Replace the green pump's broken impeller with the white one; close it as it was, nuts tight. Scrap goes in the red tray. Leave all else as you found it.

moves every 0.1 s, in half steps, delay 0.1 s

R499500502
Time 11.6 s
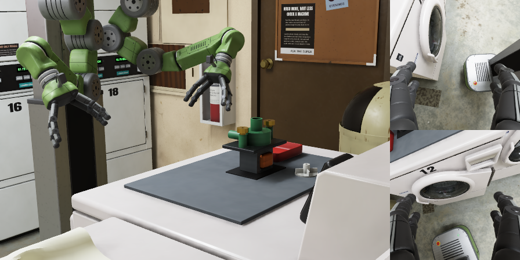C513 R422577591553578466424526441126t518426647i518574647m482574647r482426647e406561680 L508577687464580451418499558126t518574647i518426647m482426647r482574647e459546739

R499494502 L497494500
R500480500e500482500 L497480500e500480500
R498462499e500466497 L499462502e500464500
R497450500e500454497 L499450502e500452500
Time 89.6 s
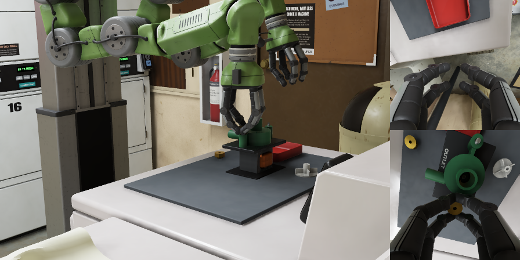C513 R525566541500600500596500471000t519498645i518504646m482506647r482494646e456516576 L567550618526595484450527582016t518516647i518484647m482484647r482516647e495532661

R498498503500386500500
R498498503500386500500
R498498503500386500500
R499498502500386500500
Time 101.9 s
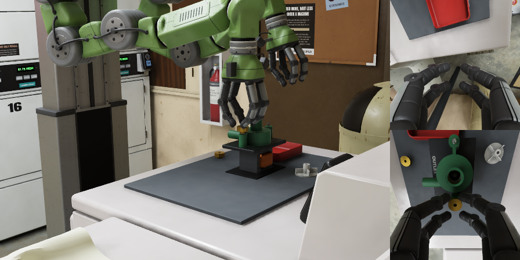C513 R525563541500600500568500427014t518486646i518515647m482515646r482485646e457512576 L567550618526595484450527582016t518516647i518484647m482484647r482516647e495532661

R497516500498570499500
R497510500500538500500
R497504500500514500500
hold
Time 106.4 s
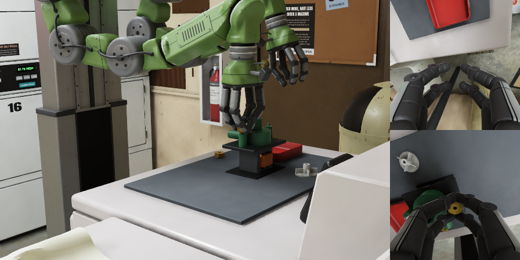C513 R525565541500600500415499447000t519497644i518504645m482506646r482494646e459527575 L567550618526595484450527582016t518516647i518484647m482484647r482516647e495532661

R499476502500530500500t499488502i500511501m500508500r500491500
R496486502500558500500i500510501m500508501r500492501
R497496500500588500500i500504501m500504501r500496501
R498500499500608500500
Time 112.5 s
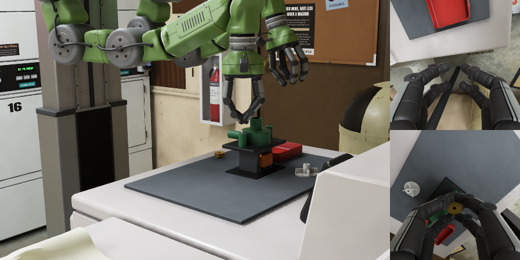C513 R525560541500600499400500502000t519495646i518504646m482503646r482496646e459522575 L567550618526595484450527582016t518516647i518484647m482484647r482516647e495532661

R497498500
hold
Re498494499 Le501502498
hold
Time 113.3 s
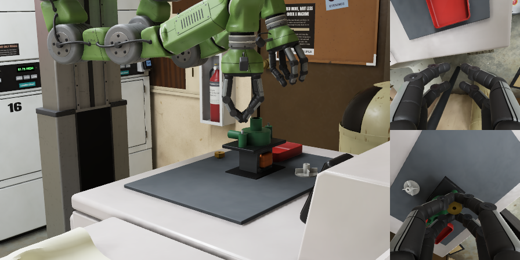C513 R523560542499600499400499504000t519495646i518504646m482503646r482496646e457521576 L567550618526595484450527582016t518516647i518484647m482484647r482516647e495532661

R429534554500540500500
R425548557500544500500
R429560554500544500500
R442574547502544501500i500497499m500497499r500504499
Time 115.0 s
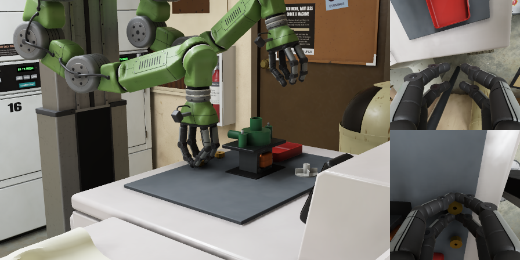C513 R500591561499600500421500561000t519495646i518505646m482504646r482497646e430539591 L567550618526595484450527582016t518516647i518484647m482484647r482516647e495532661

Rt499499499
hold
Rt499497501i500503501r500501500
Rt499496501
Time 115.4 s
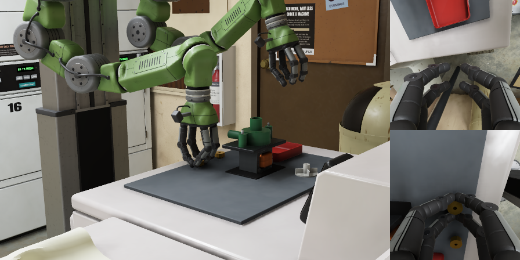C513 R500591561500600500421500561000t519494645i518506646m482504646r482497646e430540591 L567550618526595484450527582016t518516647i518484647m482484647r482516647e495532661

hold
hold
hold
R497502500500500500500t501497501m500499499r500501500
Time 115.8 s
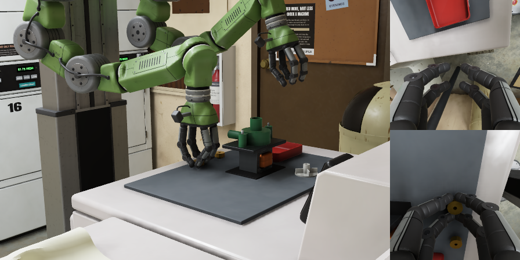C513 R500591561500600500421500561002t518490646i518507647m482504646r482496646e430540591 L567550618526595484450527582016t518516647i518484647m482484647r482516647e495532661

Rt500499500i500501500m500501500r500499500
Rt500501500m500503500r500497500
Rt500500499i500501500m500504500r500496500
Rt500499499i500502500m500506500r500494500
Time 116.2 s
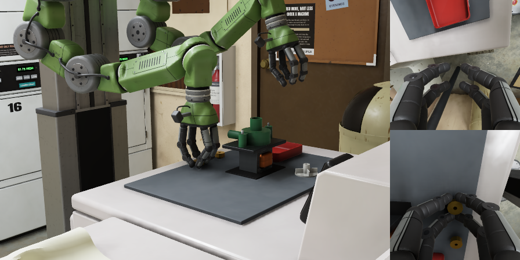C513 R500591561500600500421500561003t518489646i518508646m482505645r482495646e430540591 L567550618526595484450527582016t518516647i518484647m482484647r482516647e495532661

Rt500497500i500503501m500507501r500494501
Rt500494501i500509501m500511501r500489501
Rt500489501i500517501m500518501r500481501
Rt500484501i500524500m500519501r500474500
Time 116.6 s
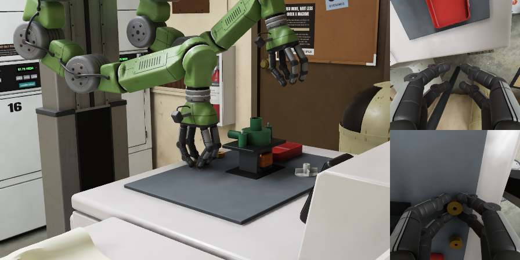C513 R500591561500600500421500561010t518485646i518511646m482513646r482489646e429540591 L567550618526595484450527582016t518516647i518484647m482484647r482516647e495532661

Rt500482500i500529498m500522500r500470499
Rt500481500i500532497m500524499r500469497
Rt500482500i500523498m500528498r500470496
Ri500508501m500525498r500486499
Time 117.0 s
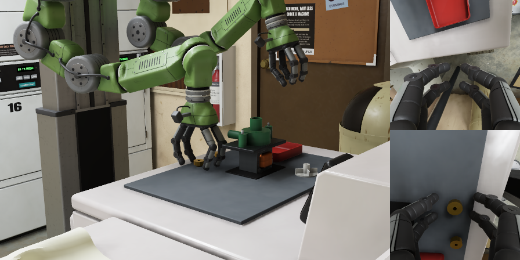C513 R500591561500600500421500561064t518463646i518543645m482537646r482456645e429540591 L567550618526595484450527582016t518516647i518484647m482484647r482516647e495532661

Rt500490500i500498502m500508500r500501502
R499498502t500493500i500495502m500496501r500509503
Ri500496501m500491502r500509502
Rt500501500m500493501r500507501
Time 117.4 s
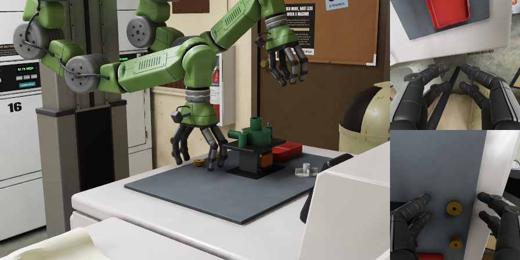C513 R500591561500600500421500561078t518451647i518545646m482550646r482451646e429540591 L567550618526595484450527582016t518516647i518484647m482484647r482516647e495532661

Rt500505500
Rr500505500
Rt500503500r500505500
R497496500
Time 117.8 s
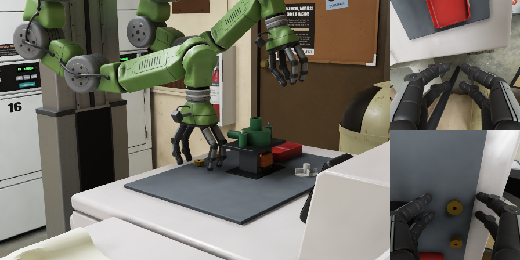C513 R500591561500600500421500561073t518455647i518544647m482545646r482455646e429540591 L567550618526595484450527582016t518516647i518484647m482484647r482516647e495532661

R497480500
R499460502500502500500r500500501
R500438500500508497500r500499500
R503424500498516496500r500498500
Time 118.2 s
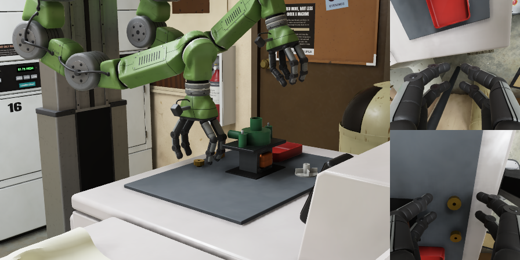C513 R500586561500600500421500562073t518456647i518544647m482545646r482458647e430538591 L567550618526595484450527582016t518516647i518484647m482484647r482516647e495532661

R507414497499522494500
R514412495499524494500
R523414492497526493500e527464490
R534420490497528493500e538472485
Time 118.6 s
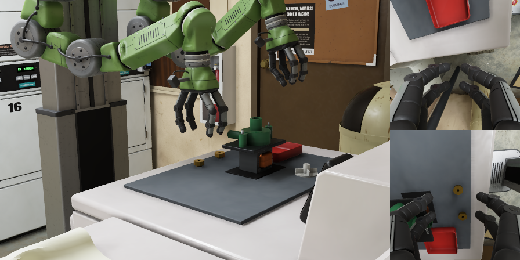C513 R502568560504600498432504573073t518456647i518544647m482545646r482456647e431529590 L566550618526595484450527582016t518516647i518484647m482484647r482516647e495532661

R548430485500528493500e550472479
R560442482500528493500e556466477
R571462480500528493500e562474476
R578480477499528492500e561478477
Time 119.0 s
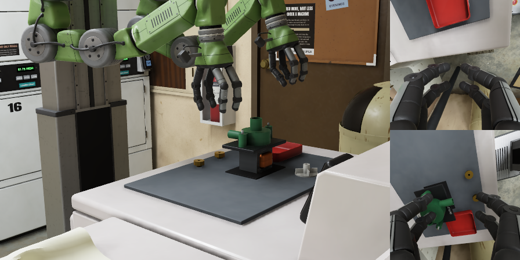C513 R513555557508600497449507585073t518456647i518544647m482545646r482456647e440523587 L567550618526595484450527582016t518516647i518484647m482484647r482516647e495532661

R576500476500526490500e556486481
R570510479500524490500
R553516484499518492500
R538514488500514493500
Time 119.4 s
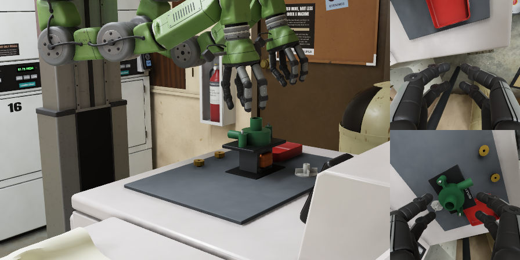C513 R529555552512599495465509593073t518456647i518544647m482545646r482456647e452519582 L567550618526595484450527582016t518516647i518484647m482484647r482516647e495532661

R518510496
R503504500500502497500
hold
hold
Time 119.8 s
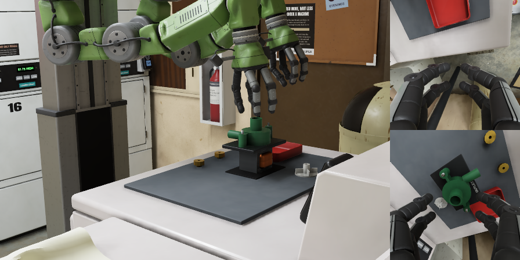C513 R533557551514599495470509595073t518456647i518544647m482545646r482456647e456520581 L567550618526595484450527582016t518516647i518484647m482484647r482516647e495532661

R498518499498500499500
R500540497
R498552499
R497550500
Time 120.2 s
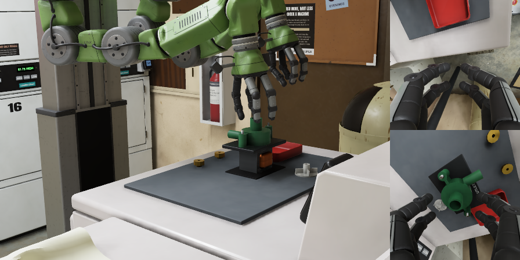C513 R533562551514599494470510595073t518456647i518544647m482545646r482456647e455522582 L567550618526595484450527582016t518516647i518484647m482484647r482516647e495532661

R497546500
R497540500
R497524500
hold
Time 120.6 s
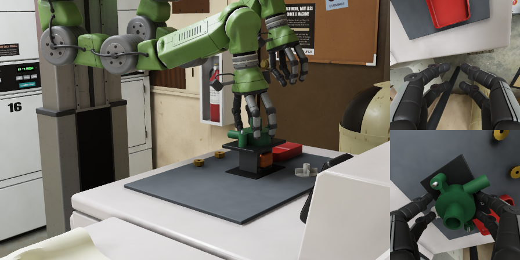C513 R533572551514599494470510595073t518456647i518544647m482545646r482456647e454527582 L567550618526595484450527582016t518516647i518484647m482484647r482516647e495532661

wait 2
Rt500505500i500495500m500495500r500505500
hold
Rt500505500i500495500m500495500r500505500
Rt500505500i500495500m500495500r500505500
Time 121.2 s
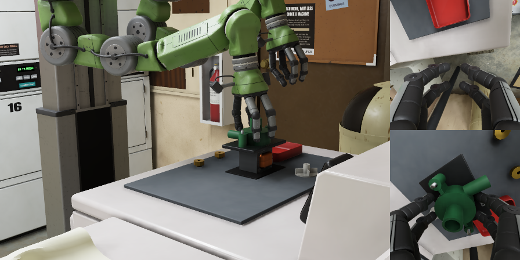C513 R533572551515599494470510595066t518459647i518541647m482541646r482459647e454528582 L567550618526595484450527582016t518516647i518484647m482484647r482516647e495532661

Rt500505500i500495500m500495500r500505500
Rt500505500i500495500m500495500r500505500
Rt500505500i500499500m500495500r500505500
Rt500501500m500499500r500501500
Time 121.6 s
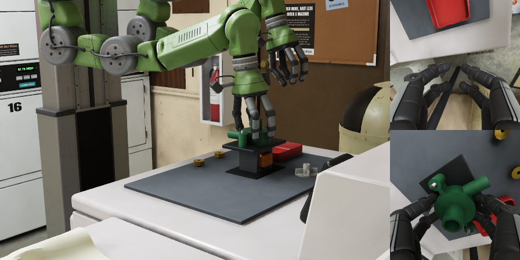C513 R533572551515599494470510595056t518465647i518537647m482536647r482464647e454528582 L567550618526595484450527582016t518516647i518484647m482484647r482516647e495532661

Rt500507498i500489498m500490498r500510498
Rt500513497i500478496m500480496r500520496
Rt500518496i500472493m500473493r500527493
hold
R497492500t500517496
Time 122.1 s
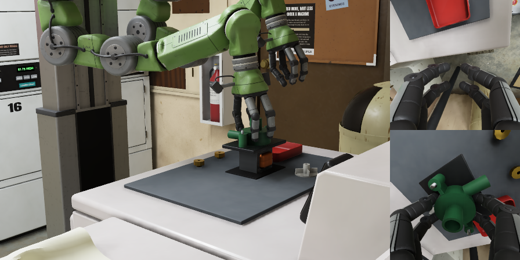C513 R533572551514599494470510595053t519466646i518535646m482534646r482466646e454528582 L567550618526595484450527582016t518516647i518484647m482484647r482516647e495532661

R497480500
R497466500
R497454500
R497448500
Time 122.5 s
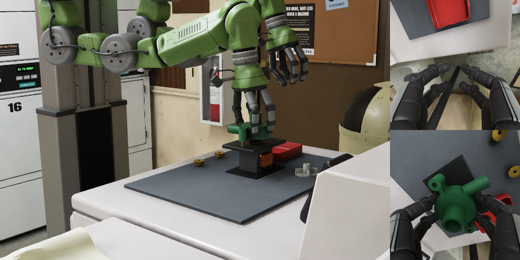C513 R533568551515599494470510595053t519467646i518535646m482534646r482466646e454526582 L567550618526595484450527582016t518516647i518484647m482484647r482516647e495532661

R497446500
R497458500
hold
R497494500
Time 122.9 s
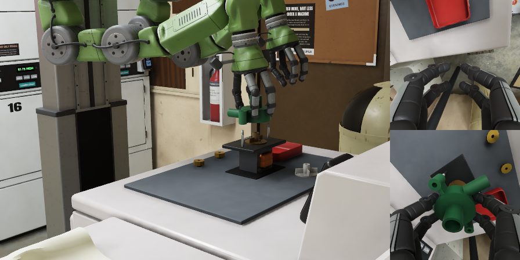C513 R533558551515599494470510595053t519467646i518535646m482534646r482466646e455521582 L567550618526595484450527582016t518516647i518484647m482484647r482516647e495532661

hold
R497498500
R491492496 L491500489502498501500
R481480486498502499500 L482504470502496504500
R463478466497506498500 L471508445503494507500
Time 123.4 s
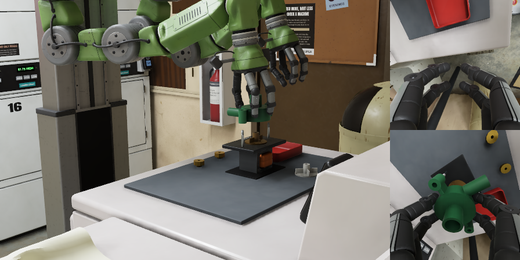C513 R533558551514599494470510595053t519467646i518535646m482534646r482466646e455520581 L566550617526595485449527582016t518516647i518484647m482484647r482516647e495532661

R442486443495508496500 L461512425501492508500
R427496430495510496500 L453516412503492510500
R421502425494512495500 L451516408503490512500
R422504427494512495500e473516493 L452516406503490512500e511480451
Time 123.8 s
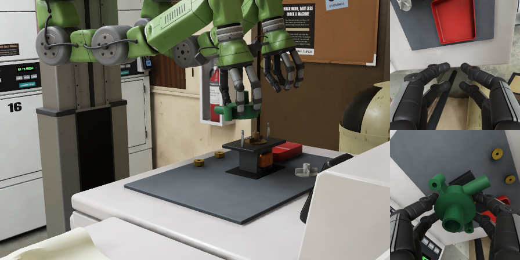C513 R523555540516598490475514596053t519467646i518535646m482534646r482466646e448522579 L559553603521597488444522580016t518516647i518484647m482484647r482516647e496531655

R424504428494512495500e461528486 L454516407503490512500e510478448
R424504428494512495500 L452516409502490511500e511478444
R426508432494512495500 L452516409503490510500e509480443
R436504439494512495500 L452516409503490510500
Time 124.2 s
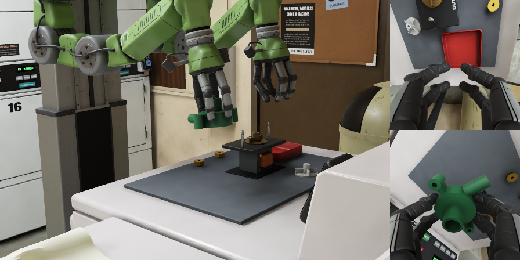C513 R507556524519597485484519597053t519467646i518535646m482534646r482466646e439527577 L550557584513599493436514576016t518516647i518484647m482484647r482516647e499527644

R450506454494508498500 L454516410505490511500
R467502471496506499500 L456516411503490512500
L457516412502490511500
R497498500 L462514423501490508500
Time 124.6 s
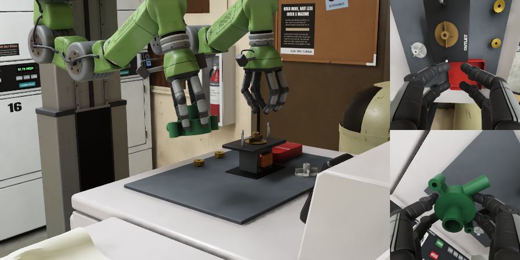C513 R496557514521596480491522597053t519467646i518535646m482534646r482466646e434530576 L540560564505600498430505571016t518516647i518484647m482484647r482516647e501523629

L471510442501492506500
L481504464499496504500
hold
hold
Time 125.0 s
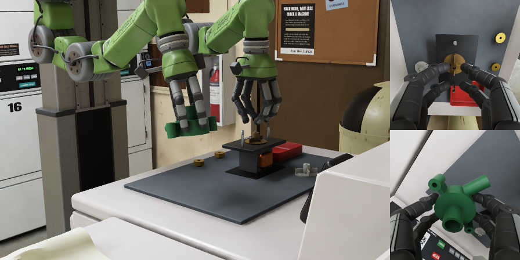C513 R496558513520596479491523597053t519467646i518535646m482534646r482466646e434530576 L533563551501600501426500567016t518516647i518484647m482484647r482516647e502521618

hold
hold
L500500503
hold
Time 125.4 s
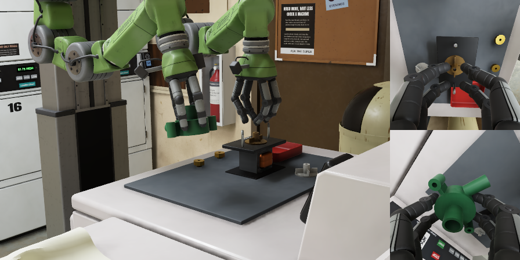C513 R496557513520596479491523597053t519467646i518535646m482534646r482466646e434530576 L533563551500600500426500567016t518516647i518484647m482484647r482516647e502521618

R500500503 L499498502
hold
hold
hold
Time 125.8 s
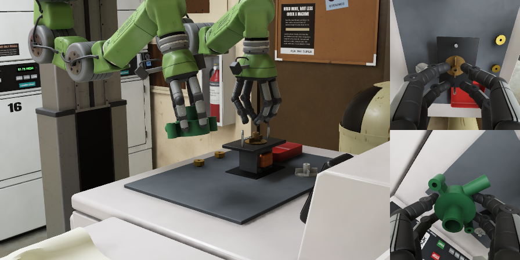C513 R496558513520596479491523597053t519467646i518535646m482534646r482466646e434530576 L533563550500600500426500567016t518516647i518484647m482484647r482516647e502521618

L499520504
L499542504
R500498503 L499552504
L499544504
L499526504
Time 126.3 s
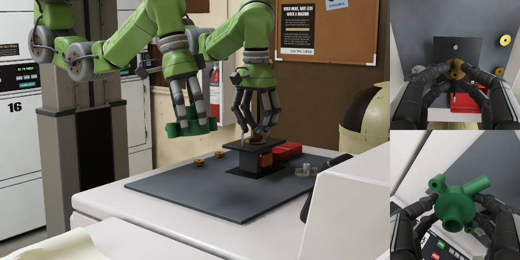C513 R496558513520596479491523597053t519467646i518535646m482534646r482466646e434530576 L533570551500600500426500567016t518516647i518484647m482484647r482516647e502526619

hold
L499498502500500500500
hold
hold
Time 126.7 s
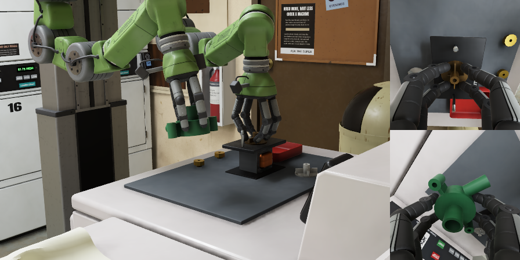C513 R496558513520596479491523597053t519467646i518535646m482534646r482466646e434530576 L533573551500600500426500567016t518516647i518484647m482484647r482516647e501528619

hold
hold
L499498504
L501498506
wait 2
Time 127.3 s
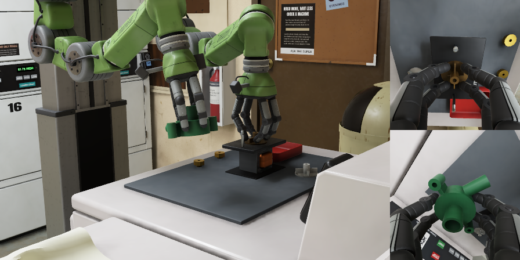C513 R496558513520596479491523597053t519467646i518535646m482534646r482466646e434530576 L533573551500600500426500567016t518516647i518484647m482484647r482516647e501528619

hold
Lt500495500i500505500m500505500r500495500
hold
Lt500495500i500505500m500505500r500495500
Lt500495500i500505500m500505500r500495500
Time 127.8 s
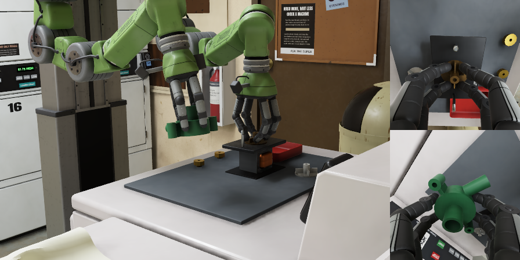C513 R496558513520596479491523597053t519467646i518535646m482534646r482466646e434530576 L533573551500600500426500567010t518513647i518487647m482487647r482513647e501528620

Lt500495500i500505500m500505500r500495500
Ri501474493m501475494r501525494 Lt500495500i500505500m500505500r500495500
Ri501474493m501475494r501525494 Lt500499499i500501499m500501499r500499499
Ri501474493m501475494r501525494 Lt500482490i500526485m500526485r500475485
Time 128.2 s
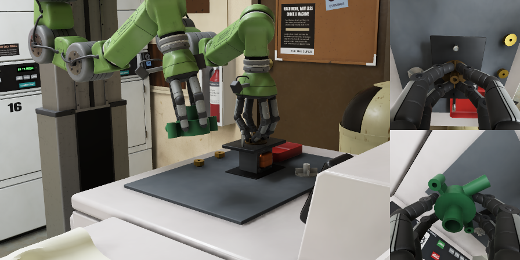C513 R496558513520596479491523597053t519467646i518535646m482534646r482466646e434530576 L533573551500600500426500567000t518508647i518492647m482491647r482508647e501528620

Ri501474493m501475494r501525494 Lt500467475i500545461m500545461r500455461
Ri501474493m501475494r501525494 Lt500459463i500553441m500553441r500448442
Ri501474493m501475494r501525494 Li500552443m500552443r500449444
Ri501474493m501475494r501525494 Lt500461465r500450445
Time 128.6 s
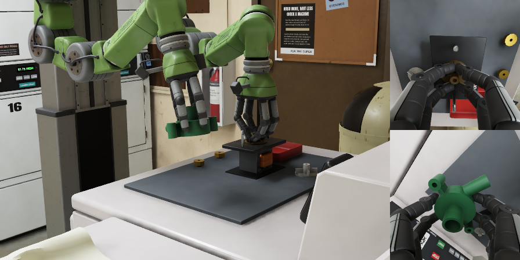C513 R496558513520596479491523597053t519467646i518535646m482534646r482466646e434530576 L533574551500600500426500567000t518505645i518494645m482494645r482505645e501528620

Ri501474493m501475493r501525493 Lt500461466r500450446
Ri501474493m501475493r501525493
Ri501474493m501475494r501525494
Rt499517496i501474493m501475494r501525494
Ri501474493m501475494r501525494
Ri501474493m501475494r501525494 L499492502
Ri501474493m501475493r501525493 L499490502
Ri501474493m501475493r501525493
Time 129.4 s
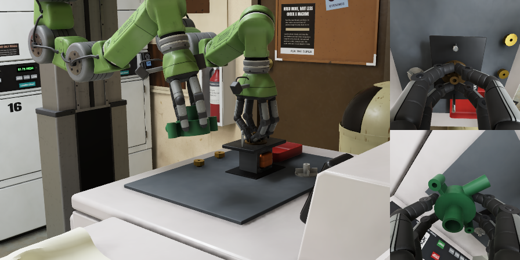C513 R496558513520596479491523597053t518467646i518535646m482534646r482466646e434530576 L533574551500600500426500567000t518504644i518494645m482494645r482505644e501528620

Ri501474493m501475493r501525493
Ri501474493m501475494r501525494
Ri501474493m501475494r501525494
Ri501474493m501475494r501525494 L498490503
Ri501474493m501475493r501525493 L498488503
Ri501474493m501475493r501525493 L498484503
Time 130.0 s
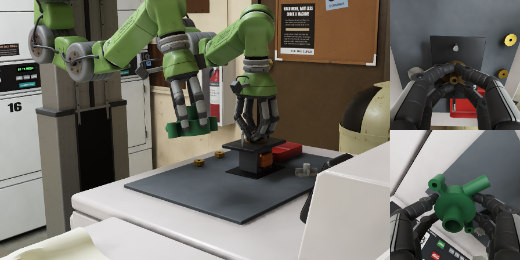C513 R496558513520596479491523597053t518467646i518535646m482534646r482466646e434530576 L533573551500600500426500567000t518504644i518494645m482494645r482505644e501528620

Ri501474493m501475494r501525494 L500480503
Ri501474493m501475494r501525494 L500478503
Ri501474493m501475494r501525494 L499472504
Ri501474493m501475493r501525493 L498478503
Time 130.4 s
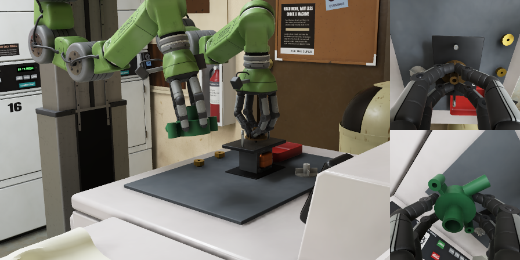C513 R496558513520596479491523597053t518467646i518535646m482534646r482466646e434530576 L534571551500600500426500567000t518504644i518494645m482494645r482505644e502526619

Ri501474493m501475493r501525493
Ri501474493m501475493r501525494 L499502504
Ri501474493m501475494r501525494
Ri501474493m501475494r501525494 L500498503t500463468i500551446m500551447r500451449
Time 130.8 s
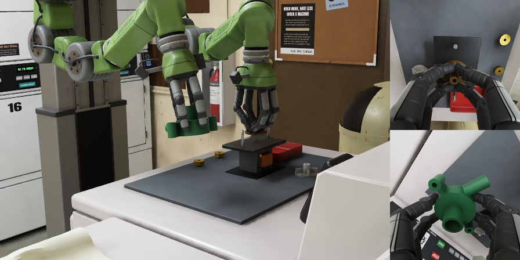C513 R496558513520596479491523597053t518467646i518535646m482534646r482466646e434530576 L533568551500600500426500567000t518504644i518494645m482494645r482505644e502525619

Ri501474493m501475493r501525494 L500480507t500467474i500548455m500547456r500455458
Ri501474493m501475493r501525494 L502460514500504500500t500471480i500543464m500543465r500460467
Ri501474493m501475493r501525494 L515456541500516500500t500476485i500537473m500537474r500465476
Ri501474493m501475494r501525494 L528466570497530500500t500482490i500530481m500530481r500472483
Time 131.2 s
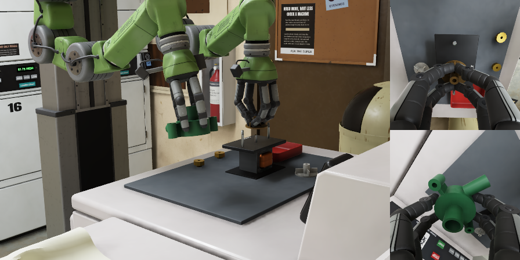C513 R496558513520596480491523597053t518467646i518535646m482534646r482466646e434530576 L534563552500600500427500569000t518505645i518494645m482494645r482505645e502523619

Ri501474493m501475493r501525494 L539488590497540500500t500486493i500524486m500523487r500479489
Ri501474493m501475493r501525494 L542506595500544500500t500488494i500522488m500521488r500481490
Ri501474493m501475493r501525494e502502497 L540530591500546500500i500520490m500519490r500482491e499510563
Ri501474493m501475493r501525494 L536550583500546500500t500489495i500518491m500518491r500483492
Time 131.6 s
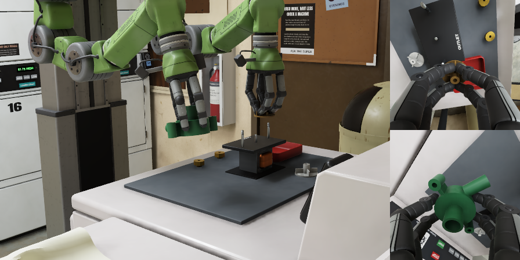C513 R496558514520596480491523597053t518467646i518535646m482534646r482466646e434530576 L542562570500600498450502586000t518506646i518494645m482494645r482506646e502523631

Ri501474493m501475493r501525494 L528570567500546497500i500517491m500517491r500484492
Ri501474493m501475493r501525494 L521582552500544497500t500490495r500485492
Ri501474493m501475493r501525494 L513584537498536499500i500516492m500516492r500485493
Ri501474493m501475493r501525494 L508578520500528500500
